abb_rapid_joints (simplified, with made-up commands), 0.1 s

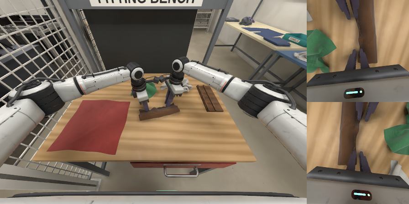R joints 74 16 -78 60 81 -85 -63, 567 -89 879, -4 13 -99, 97 26 -1, 14. L joints 77 18 -86 75 81 -79 -19, 532 41 879, 3 -14 -99, -97 -26 0, 14. Torso joints 402. Base. Head 0 49. Camera 148 0 1369, 66 0 -75, 0 -100 0
T_ROB_R: MoveAbsJ [74.4,16.5,-78.5,59.9,81.0,-85.0,-63.1], v10, fine, tool0;
T_ROB_R: g_MoveTo 13.7;
T_ROB_L: MoveAbsJ [76.6,17.6,-86.2,74.5,80.5,-78.8,-18.7], v10, fine, tool0;
T_ROB_L: g_MoveTo 13.7;
Set_torso [402.5];
Set_base [0.0,0.0,0.0];
Set_head [0.0,48.7];

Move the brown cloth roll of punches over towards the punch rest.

T_ROB_R: MoveAbsJ [76.0,16.3,-78.0,60.3,81.0,-86.6,-62.4], v150, fine, tool0;
T_ROB_R: g_MoveTo 23.7;
T_ROB_L: MoveAbsJ [78.1,17.9,-85.1,74.7,81.5,-80.5,-19.0], v150, fine, tool0;
T_ROB_L: g_MoveTo 19.7;
Set_base [-0.1,0.0,0.0];
Set_head [0.0,48.6];
